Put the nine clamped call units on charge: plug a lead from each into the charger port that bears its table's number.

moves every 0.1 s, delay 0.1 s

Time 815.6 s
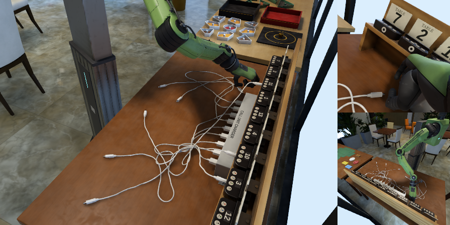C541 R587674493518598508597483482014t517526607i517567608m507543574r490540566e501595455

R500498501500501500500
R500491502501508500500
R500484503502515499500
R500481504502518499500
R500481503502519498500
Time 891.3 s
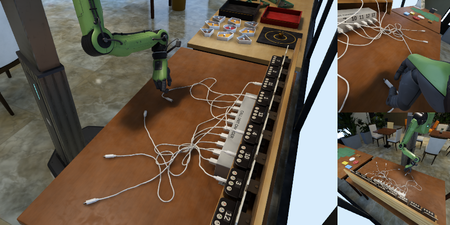C541 R499672486528596506476513404010t517529606i518565608m506544574r490540566e437606464

R492501499493515505500
R494507500494513506500
R496507500496508504500
hold
R500500500
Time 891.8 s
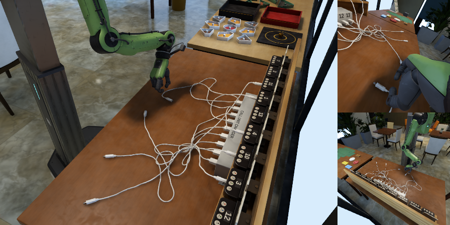C541 R494674485518598488450498413010t517529606i518565608m506544574r490540566e441609473

hold
hold
hold
hold
R501500500
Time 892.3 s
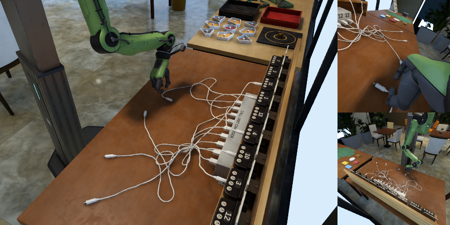C541 R494674485518598488450498413010t517529606i518565608m506544574r490540566e441609474

hold
hold
hold
R506511495
R512521490500499500500
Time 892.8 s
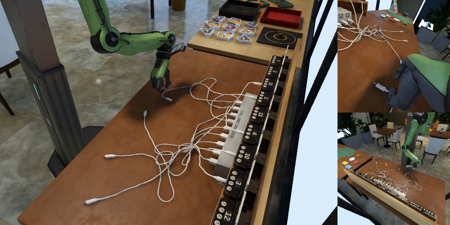C541 R495674485518598488450498413010t517529606i518565608m506544574r490540566e442609474

R511524491501499501500
R507522495502499501500
R502517498
R500511500
R499505501501500500500
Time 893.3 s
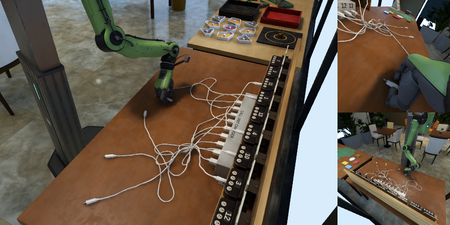C541 R499685482517598490451499413010t517529606i518565608m506544574r490540566e445609477

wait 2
R500500500
Rt500504500i500496500
Rt500505500i500495500
hold
Ri501495500
